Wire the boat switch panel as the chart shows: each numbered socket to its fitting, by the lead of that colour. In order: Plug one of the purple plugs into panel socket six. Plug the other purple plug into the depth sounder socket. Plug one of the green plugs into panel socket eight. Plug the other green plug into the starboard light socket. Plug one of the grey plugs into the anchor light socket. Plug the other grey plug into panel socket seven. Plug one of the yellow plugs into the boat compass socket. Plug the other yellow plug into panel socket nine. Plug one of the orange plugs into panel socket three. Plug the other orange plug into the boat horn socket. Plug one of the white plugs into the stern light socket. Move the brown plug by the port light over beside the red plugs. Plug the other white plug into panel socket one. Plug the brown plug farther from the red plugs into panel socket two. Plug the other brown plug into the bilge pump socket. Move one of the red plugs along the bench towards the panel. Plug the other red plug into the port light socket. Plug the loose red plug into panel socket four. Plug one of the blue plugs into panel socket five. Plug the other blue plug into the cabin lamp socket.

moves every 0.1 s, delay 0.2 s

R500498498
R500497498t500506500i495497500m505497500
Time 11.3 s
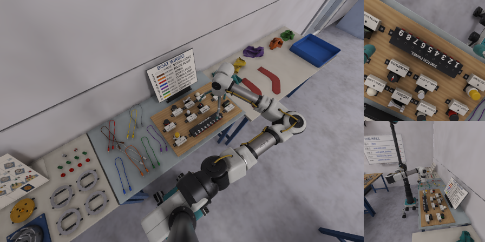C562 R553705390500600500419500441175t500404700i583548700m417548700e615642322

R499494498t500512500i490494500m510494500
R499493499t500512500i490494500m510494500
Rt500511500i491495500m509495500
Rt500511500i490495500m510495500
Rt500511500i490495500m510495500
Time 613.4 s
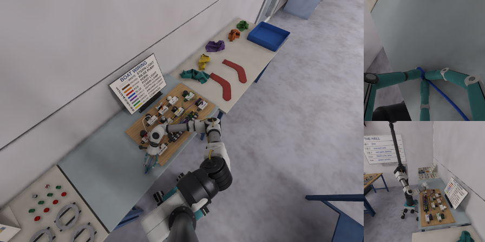C562 R439769297470571436530571564008t500487700i507504699m492506700e549707351

R503479504
R504469507
R504468508
R503476506
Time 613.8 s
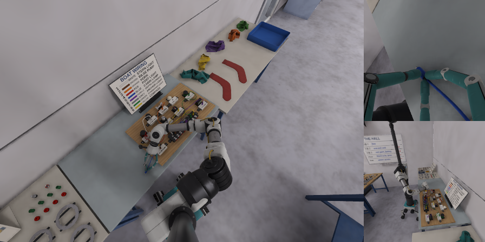C562 R440766298470571436530571564008t500487700i507504699m492506700e550706351

hold
hold
R500498499
hold
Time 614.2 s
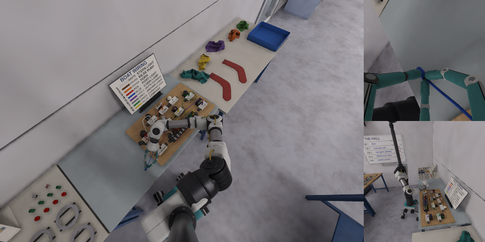C562 R441758300470571436530571564008t500487700i507504699m492506700e551703353

hold
R501489504502501499500
R503478511503502498500
R506463519505503497500
R508455524506503497500
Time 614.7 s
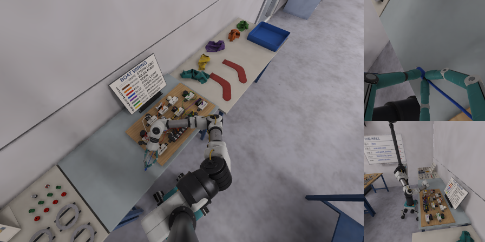C562 R441756301470571437530570564008t500487700i507504699m492506700e551702354

R509449528507503496500
R509447530508504496500e507463515
R509446531508504496500
R510447533508504495500
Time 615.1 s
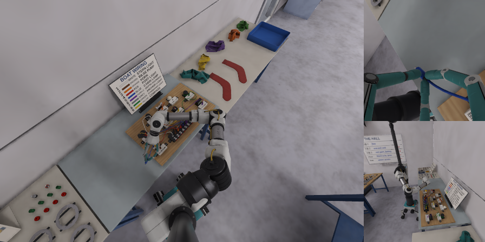C562 R444742310470577443536564568008t500487700i507504699m492506700e553694358

R510449535508504494500
R510450538509505494500
R510452539510506493500
R511453540510506493500
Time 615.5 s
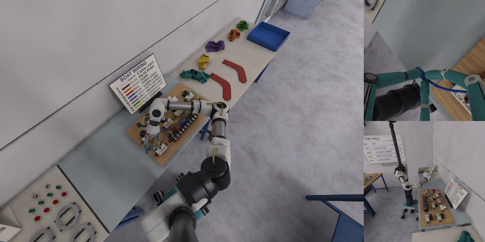C562 R447725323472583452543555572008t500487700i507504699m492506700e554682362

R511454541510506493500
R511455542510505493500
R511456541510505492500
R510456541510505492500
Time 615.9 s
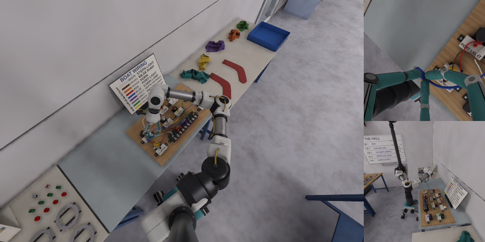C562 R451710338476590464552543574008t500487700i507504699m492506700e554671365

R509459537510505493500
R508464532509505494500
R506476520
R503487510
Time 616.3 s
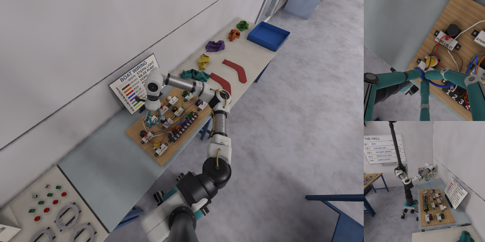C562 R455698351481595474558532575008t500487700i507504699m492506700e551661367

hold
hold
hold
hold
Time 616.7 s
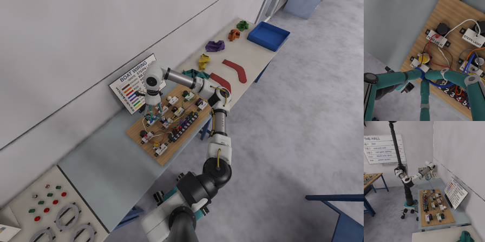C562 R456692357483596479561526574008t500487700i507504699m492506700e549656368

hold
hold
hold
hold
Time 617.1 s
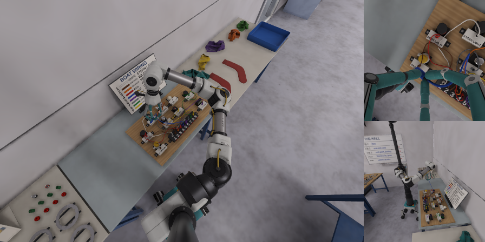C562 R456692357483596480561526575008t500487700i507504699m492506700e549656368

R503500509501500500500
R506501521502500499500
R509502535504500497500
R510502544507500494500e502488500
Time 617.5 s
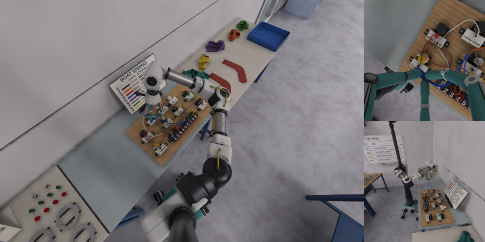C562 R457692359484597480561526575008t500487700i507504699m492506700e550656368

R511503552509500492500
R513503557511500491500e497478501
R514504559512500491500e496481500
R515504560513500491500e495481500
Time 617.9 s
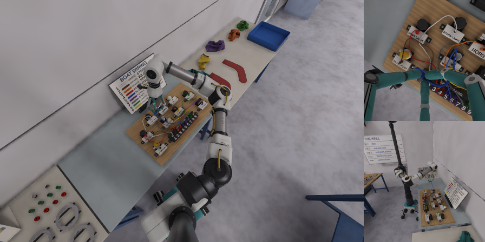C562 R460693375490599487563516576008t500487700i507504699m492506700e550653368

R515504560513500490500e490489501
R514504560513501490500e487491501
R513505560512500490500e485491501
R514508560512500490500
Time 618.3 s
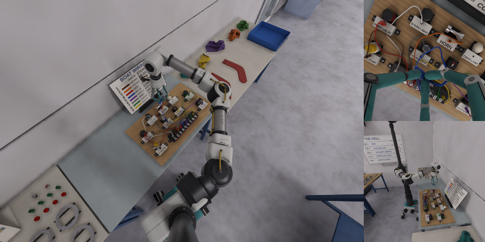C562 R466695397501600500563499577007t500487700i507504699m492506700e547647368

R514511559513500491500
R514516558513500491500
R513524555513500491500
R512530552513500490500
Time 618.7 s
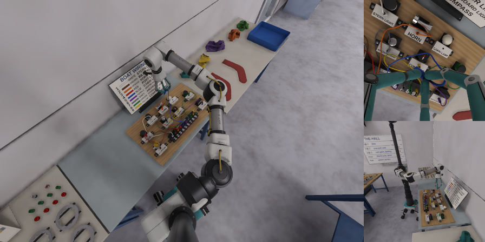C562 R472698419512598513563482576007t500487700i507504699m492506700e541644368

R509541545513500490500
R508549536513500490500
R504557524513499491500
R502562513513499491500
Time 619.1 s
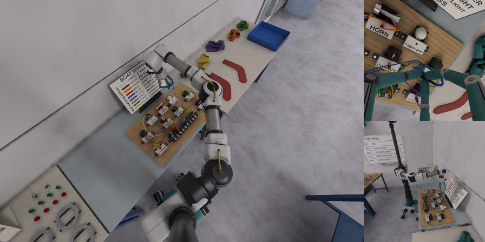C562 R477709438523594527560465572007t500487700i507504699m492506700e535646368

R499566504512499491500
R498566499512500491500
R498562497511500492500
R498555496510500493500
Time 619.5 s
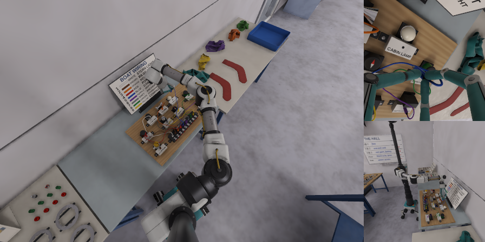C562 R478730444533586539555449566007t500487700i507504699m492506700e531654368

R499545496507500494500
R499535497505500496500
R500521498
hold
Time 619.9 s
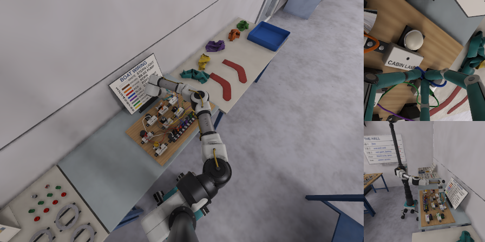C562 R478747444540579547550438561007t500487700i507504699m492506700e525663367

hold
hold
hold
R500502497502499500500
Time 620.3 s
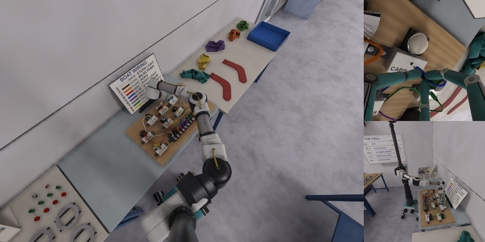C562 R478753444541577549549436559007t500487700i507504699m492506700e523666367

R501506496504499499500
R501508496
R501507497
R500506498
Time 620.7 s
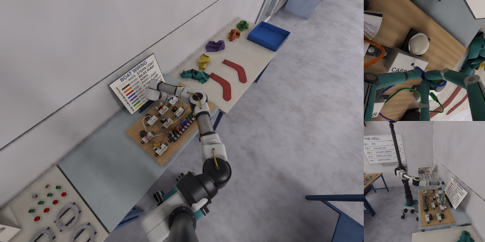C562 R479754444541575551548434558007t500487700i507504699m492506700e523666367

R500505498
R500505498
R499505498
R499505498
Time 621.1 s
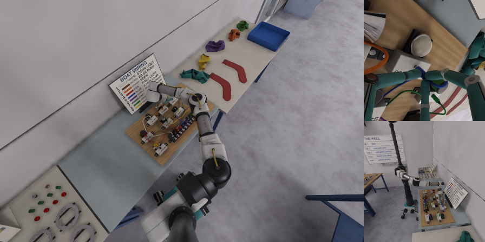C562 R479756443541575552548434557007t500487700i506504699m493506700e523668367

R500503498500501500500
hold
hold
hold
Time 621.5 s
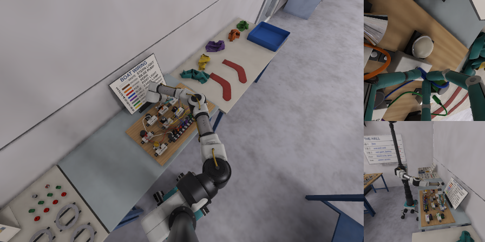C562 R478757444541575552548433557009t500487700i507507699m493508700e522669367

hold
R499504497
R499506497
R499509496
R499512496
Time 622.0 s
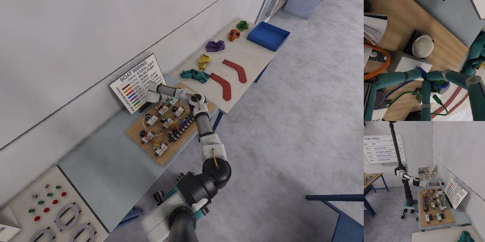C562 R479757444542575552549433556009t500487700i507507699m493508700e522669367

R498514495
R498516495i491492497m509491497
R499515496i490489496m508488496
Ri490492497m509491497
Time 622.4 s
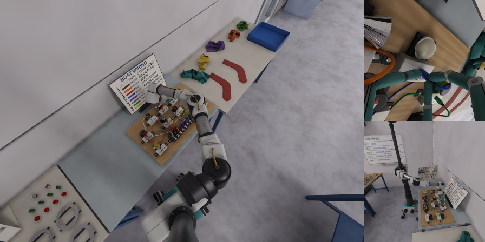C562 R478759444542574553549433556014t500487700i507512699m493512700e521670367

hold
hold
hold
R504501502t500498500i504496500m496496499
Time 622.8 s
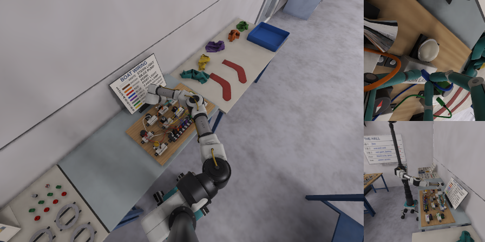C562 R477760444542574553548433556016t500487700i507513700m493514700e520671368

R506494504t500493500i509497500m492497499
R507493505i510497499m490497499
Rt500497500i511497500m490496500
Ri503499500m497498500
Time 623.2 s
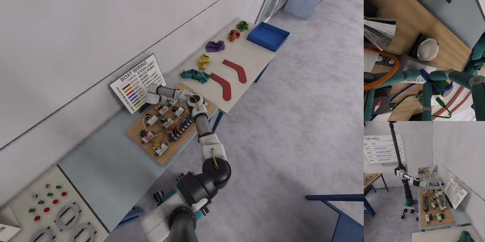C562 R479760444542574552548433557020t500483700i513510700m488511699e521670367

Ri499500501m501499501
Ri497501500
R499497498m502501500
R498494496
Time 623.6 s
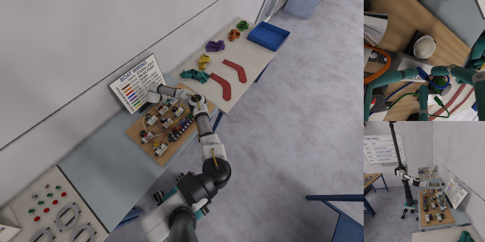C562 R479759444541575552549434557025t500482700i517509700m483509700e522669366

R496490493
R493487490
R492485489
R494488491
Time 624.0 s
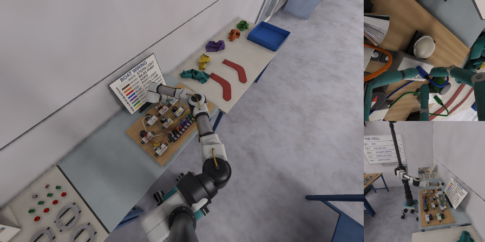C562 R479758443541575552549434557024t500482700i516509699m484509699e522669366

hold
hold
hold
hold
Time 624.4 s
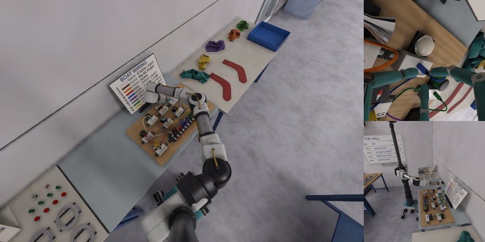C562 R476754440541575552549434557024t500482700i516509699m484509699e522667367

R498485497t500494500i505503500m495503500
R497470495t500489500i510506500m490505500
R495452491t500484500i514508500m486508500
R494444486t500483500i515509500m485509500
R491449481t500483500i515509500m484509500
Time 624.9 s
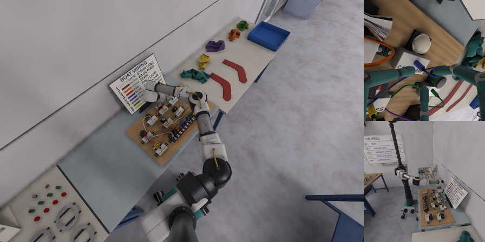C562 R476749439541575552549434557040t500473700i523513699m478513699e523665367

R490460477m489506500
R490470475
R490474474
R489478471
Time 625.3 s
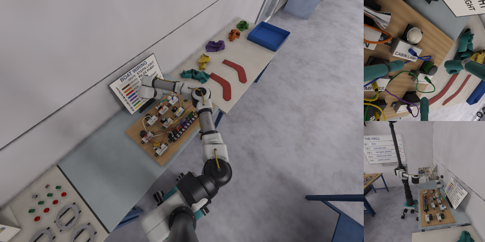C562 R473733434541575552549434557078t500454700i539523699m461523699e526657368

R488483467
R487486465
R487488465
R487488465
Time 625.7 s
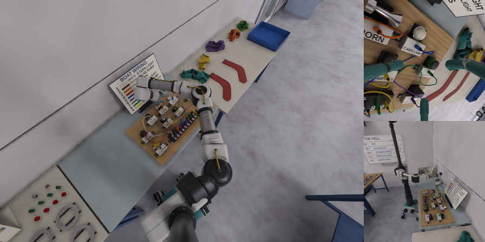C562 R469726424541575552549434557080t500454700i540523699m460523699e525653368

R487489465e490488499
R486489465
R486489465
R486492465
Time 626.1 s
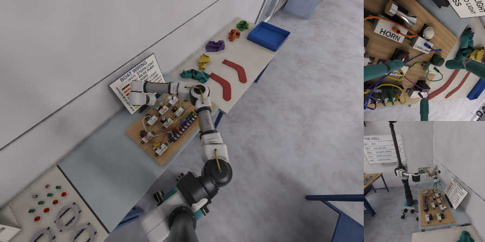C562 R466723414541575552549434557080t500454700i540523699m460523699e523651368

R485493465
R484495465
R484495465
R483498465
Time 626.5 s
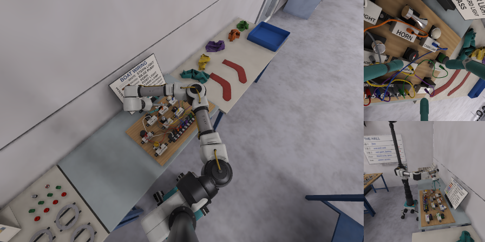C562 R460721401541575552549434557080t500454700i540523699m460523699e518649367

R483499466499500500500
R482501466
R482501466
R482502465
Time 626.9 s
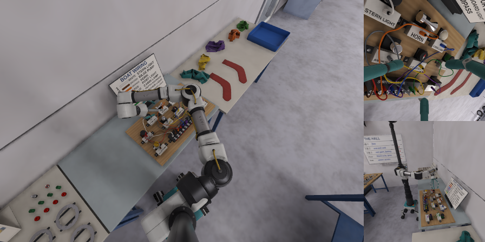C562 R455720390541575552549434557080t500454700i540523699m460523699e512649366

R482502466
R482502466
R481502466
R481502466499500500500
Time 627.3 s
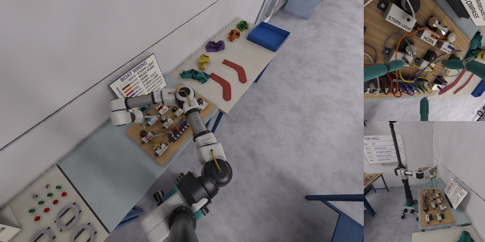C562 R449721379541575552549434557080t500454700i540523699m460523699e505651364

R482502466
R482502466
R482502466
R482502466
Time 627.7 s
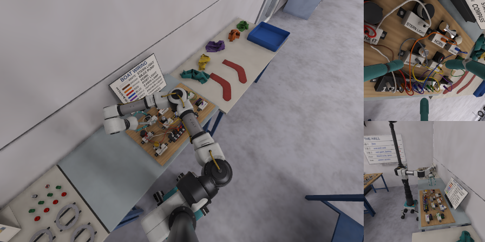C562 R443722368541576551549434558080t500454700i540523699m460523699e496651361

R482502466
R482502467
R481502466499500500500
R482502467
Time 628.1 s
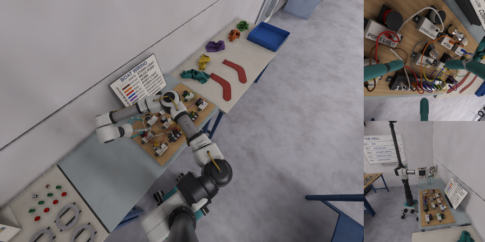C562 R437724357541576551549435558080t500454700i540523699m460523699e487650356

R482502467
R482502467
R481502466
R479503462499500501500
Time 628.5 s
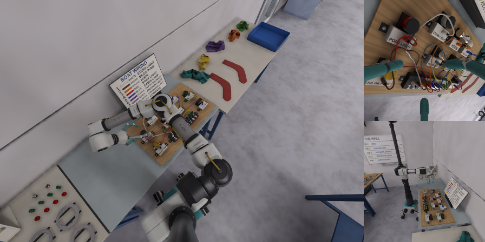C562 R431725346541576550548435558080t500454700i540523699m460523699e479650351

R478503459
R479503461
R483502468
R490501480
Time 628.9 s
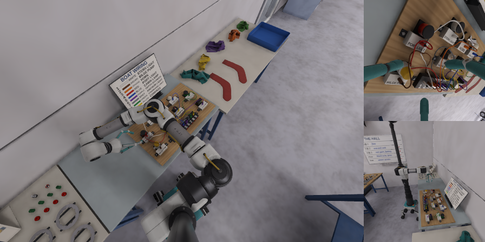C562 R424726334541577550549436559080t500454700i540523699m460523699e470650344

Re485447476
Re488435476
R500497500
hold
